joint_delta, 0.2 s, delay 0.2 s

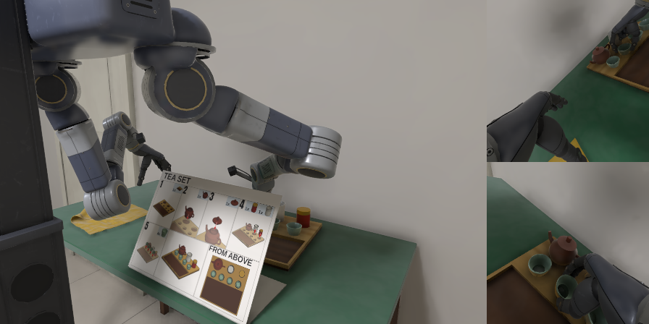R joints 29 64 -106 71 54 -30 45, 565 -38 42, -8 22 -97, 94 34 0, 38, tips 15 19 124, 24 72 126, 6 73 126, -10 42 56, -22 42 51. L joints -34 20 69 117 9 -98 -45, 422 290 156, 0 0 -100, -98 17 0, 96, tips 15 12 123, 21 -106 124, 4 -106 125, -13 -107 122, -28 -104 102. Torso joints 633. Base. Camera -285 -604 470, 79 56 -22, 58 -81 0

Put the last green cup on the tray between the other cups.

R500501501502501498500503t500498500i500503500m500502500r500499501l500500500 B500500500
